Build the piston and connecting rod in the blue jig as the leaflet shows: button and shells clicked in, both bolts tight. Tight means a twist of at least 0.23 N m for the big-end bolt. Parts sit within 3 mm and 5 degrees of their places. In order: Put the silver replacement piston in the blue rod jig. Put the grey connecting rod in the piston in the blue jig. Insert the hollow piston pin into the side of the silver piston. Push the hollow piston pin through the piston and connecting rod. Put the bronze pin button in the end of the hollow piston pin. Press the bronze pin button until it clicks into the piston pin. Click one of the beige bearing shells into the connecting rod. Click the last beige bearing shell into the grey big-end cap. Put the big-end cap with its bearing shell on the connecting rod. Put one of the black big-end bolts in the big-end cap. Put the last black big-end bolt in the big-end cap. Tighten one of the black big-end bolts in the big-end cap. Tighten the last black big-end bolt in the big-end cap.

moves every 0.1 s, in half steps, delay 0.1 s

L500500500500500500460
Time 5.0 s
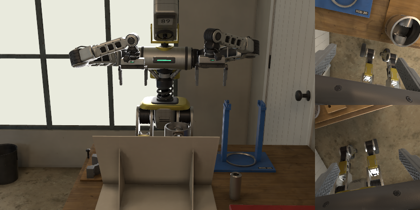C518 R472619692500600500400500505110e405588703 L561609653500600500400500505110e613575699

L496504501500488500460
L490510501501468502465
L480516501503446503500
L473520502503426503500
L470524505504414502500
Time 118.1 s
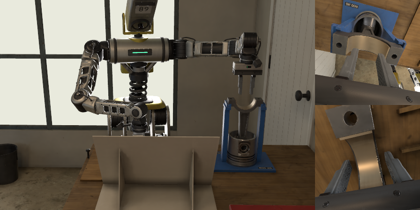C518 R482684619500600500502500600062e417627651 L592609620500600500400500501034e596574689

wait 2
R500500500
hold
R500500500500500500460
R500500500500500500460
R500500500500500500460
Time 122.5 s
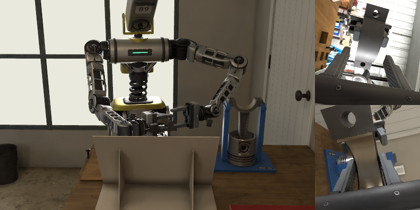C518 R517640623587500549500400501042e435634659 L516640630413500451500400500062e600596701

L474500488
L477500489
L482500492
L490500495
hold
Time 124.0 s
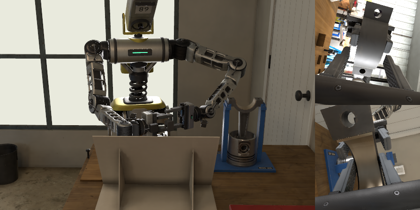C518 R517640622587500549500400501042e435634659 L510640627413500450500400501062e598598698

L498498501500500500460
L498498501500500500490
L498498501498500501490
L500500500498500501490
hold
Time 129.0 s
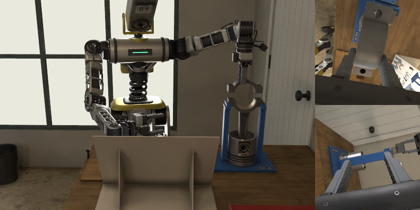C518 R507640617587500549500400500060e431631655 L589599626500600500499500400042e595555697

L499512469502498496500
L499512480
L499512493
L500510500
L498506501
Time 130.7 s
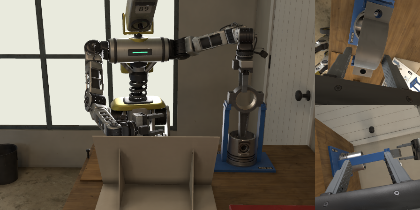C518 R507640617587500549500400500060e431631655 L589604620502600502500502400056e592556691

L498462501
L500478500e493486498
hold
hold
hold
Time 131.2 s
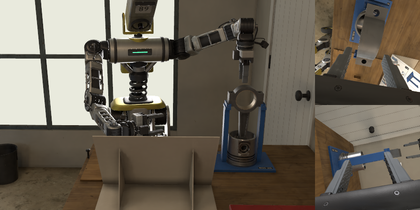C518 R507640617587500549499400500060e431631655 L589596620502600501500501400056e591553691

hold
hold
L502500499
hold
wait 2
B500500495
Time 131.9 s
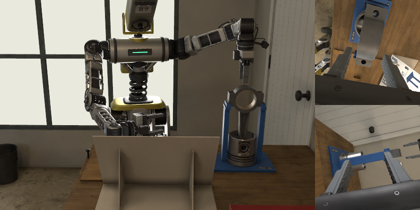C518 R507640617587500549499400500060e431631655 L589596620502600502500502400056e590553691

B500500481
R497500500 L497500497 B500500463
L495500497500502500500 B500500449
B500500443
R500500500500502500500 B500500446
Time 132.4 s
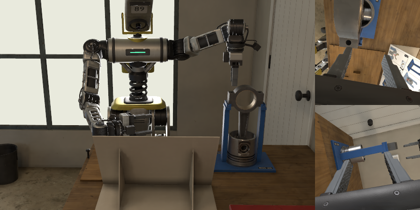C518 R493640614592500538500400500060e423631660 L575596607502600501487501401056e586553679

B500500457
B500500474
L503500500
R503500500500498500500 L504500502
hold
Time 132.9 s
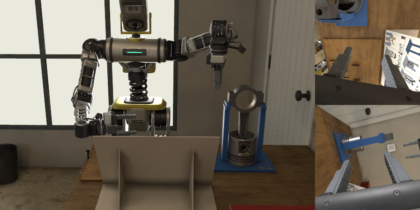C518 R480640613596500527500400500060e414631668 L560596597502600501476502403056e578553665

hold
hold
R478502508494498508500 L481510506500504500482
R451504517486496517500 L460524511500510500500
R414508530477494528500 L429542519500518500500
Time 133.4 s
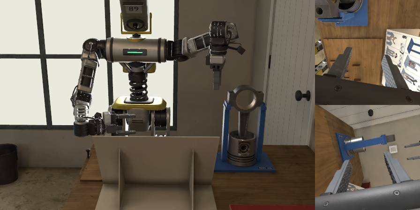C518 R477640614596505529504400504060e413631668 L558597598502600501474501403041e578553665

R387512541470492539500 L405554525500524500500
R371512547466492546500 L392562528498528501500e488506486
R366508550466492549500 L386564531498530501500
R365506552466494549500 L386564531498530501500
R362504552466494549500e388456560 L386566531500528503500
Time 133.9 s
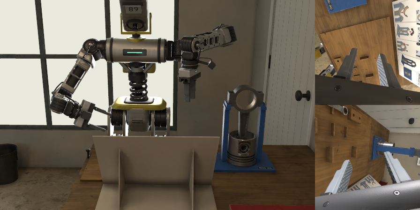C518 R445643626583550526541415533060e386632679 L531613605502600500451501413038e576556662

R362502552467494550500e393446567 L386566531500528503500
R362500552468494552500 L389566531500530500500
R362496552471492552500 L389566531500530500500
R362492552475490554500 L387564529498528501500e426518458
R365488552479490555500 L386564531500528503500e418520460
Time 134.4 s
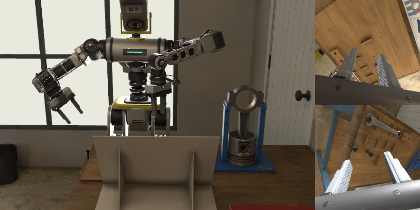C518 R407643640548588509570456556060e359617698 L500631614502600499429501429038e562560651

R372484548484488554500 L386564531500530503500e413528464
R392482541490488546500 L387566529498530501500e407534470
R413482534495490539500 L387566529498528501500e402540476
R439486521498494528500 L387564529498528501500e399542485
R462492512499496517500 L389564528498528501500
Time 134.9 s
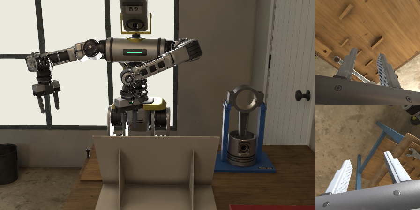C518 R378638652505600500574496567060e346596716 L469649622500600498413500451038e537568642

R481498506 L393562527498528501500
L402558525498526501500
L428554518498518501500
L457552511498512501500
L481542503
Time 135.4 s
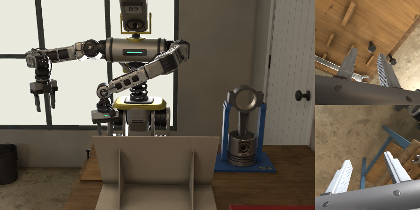C518 R375638653500600500574500567060e345591718 L444666629500600498404499471038e511582643

L494528500e488510505
L500512497e496500501
hold
hold
R500498500
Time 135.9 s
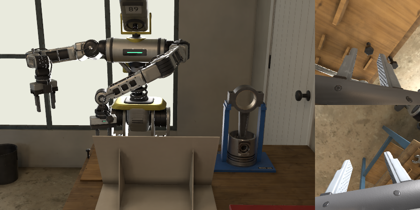C518 R375638653501600500574500567060e345592718 L442671629499600497404499473038e507586644

hold
hold
L499512498502502499500
L497522497502502496500
L496526498502502496500
L497522497
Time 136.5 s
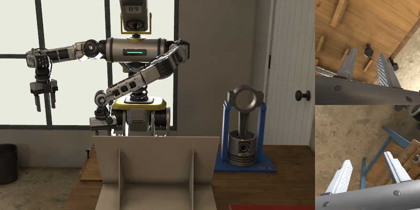C518 R375638653501600500574500567060e345591718 L442673629501600498404500474038e506588645

L500514500
hold
hold
hold
L500500500500500500462
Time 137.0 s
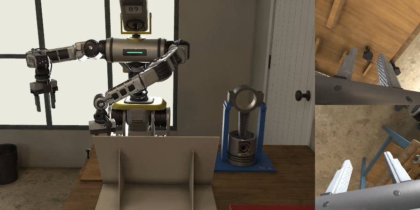C518 R375638653501600500574500567060e345591718 L442676629501600499403501474038e505591646

hold
hold
hold
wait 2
L500488500
L502472499
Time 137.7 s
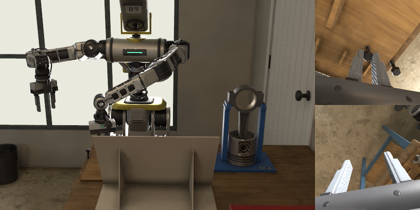C518 R375638653501600500574500567060e345591718 L442676629501600499403501474016e505591646

L505448496500502500500
L513430497500506497500
Re500498500 L545426485496516493500e536440487
L580434476494526487500e556438485
L607444470496532480500e570442489
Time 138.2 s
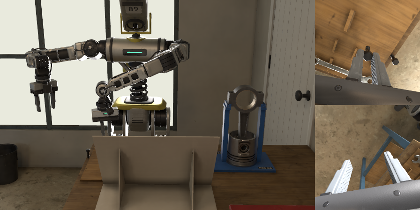C518 R375638653501600500574500567060e345591718 L449660626505600496402504483016e510580643

L621450471497536479500e574444494
L625454473499534477500
L628454476502532477500
L629454478504530478500
L628450479507528481500e582458518
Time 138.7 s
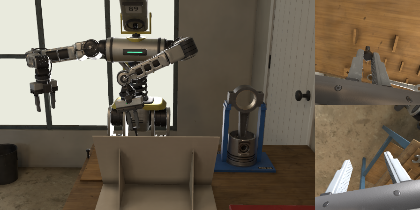C518 R375638653501600500574500567060e345591718 L482646619521597490404522514016e532566642

L625448481508528482500
L623446483510528484500
L623444480510528484500
L620440480509530486500e581470544
L618436480509530489500e577472549
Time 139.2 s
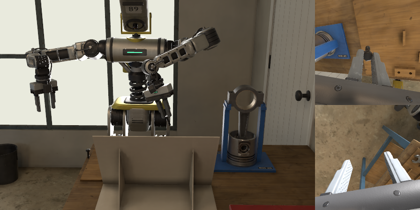C518 R375638653501600500574500567060e345591718 L515631614533594490415534541016e555557649

L613432478509528492500e574480552
L612432476508528493500e569486554
L609430476506530495500e561490555
L606428479507528496500e556494555
L608426480507528499500e550498552
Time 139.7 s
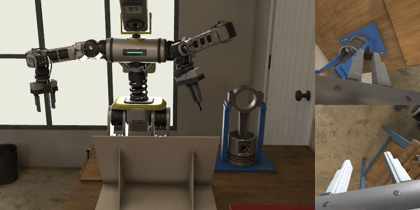C518 R375638653501600500574500567060e345591718 L546613608534593487432534565016e576552664

L609428485507528499500e546504550
L610432492507526499500e538504547
L611436499508526503500e534506545
L612442506511528506500e531510542
L615452519512528511500e529514539
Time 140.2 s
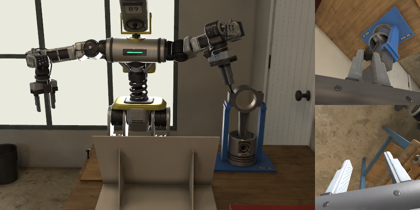C518 R375638653501600500574500567060e345591718 L576594605529595486450527582016e588552677

L613462532515528514500e525514534
L605480547518530521500e522518531
L590498554519530528500
L566518548517524525500
L539530535511516519500
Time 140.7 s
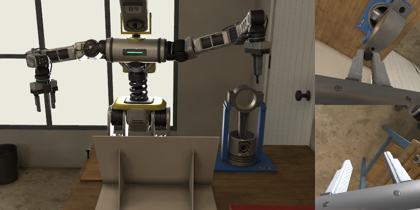C518 R375638653501600500574500567060e345591718 L604588616506600496471506595016e594557686

L516532518506508510500
R500500500 L504526505
L500516500
hold
hold
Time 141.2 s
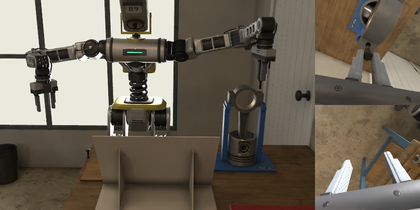C518 R375638653501600500574500567060e345591718 L607595620499600500476500597016e597561688

hold
L499504498
L500508500500500497500
L498514501
L498518501
L500524500
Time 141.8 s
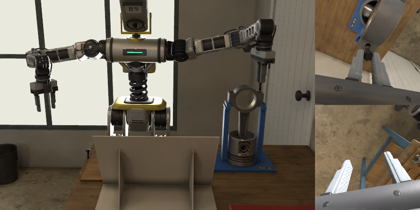C518 R375638653501600500574500567060e345591718 L607597620501600500476500597016e597562688

L500526500
L500528500
L500528500
L500524500
L500516500
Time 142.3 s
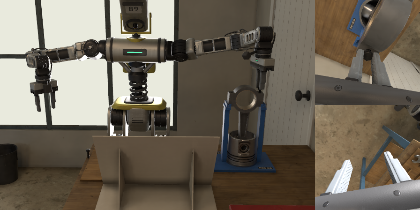C518 R375638653501600500574500567060e345591718 L607604620501600500476500597016e598565690

L500508500
L500506500
hold
hold
L500506500502516499500
L500506500502532499500
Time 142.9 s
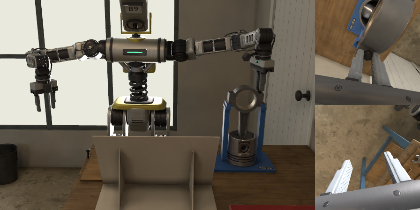C518 R375638653501600500574500567060e345591718 L607605620501600500477500597016e599566690

L500506500500548500500e501498504
L500504500501560502500
L500504500501550502500
L500502500500532500500
L500502500500516500500
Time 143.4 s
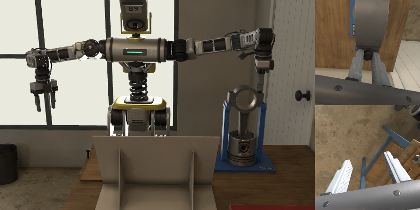C518 R375638653501600500574500567060e345591718 L607605620501600500519500598016e599566690

hold
L500502500500502500500
hold
L500502500500500500515
L500502500500500500507
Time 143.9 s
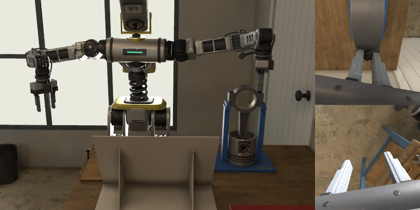C518 R375638653501600500574500567060e345591718 L607605620501600500524500597030e599566690

hold
hold
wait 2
L500482500
L496462495
L479448479498498494500
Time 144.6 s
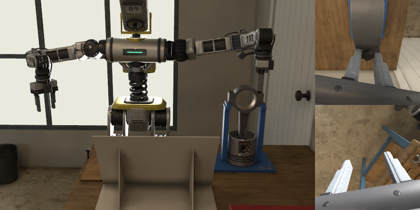C518 R375638653501600500574500567060e345591718 L607604620501600500524500597023e599566690

L459446459494494490500e477458470
L429460440490488485500
L405482434491484484500
L389510443495484488500
L384530455496482493500
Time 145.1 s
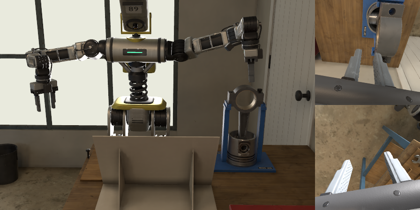C518 R375638653500600500574500567060e345591718 L592593608511599494516504599023e592556681

L383546472499480496500e465490454
L383558485503478500500e462490456
L385566497504478502500
L388572505506476500500
L390574511506476500500
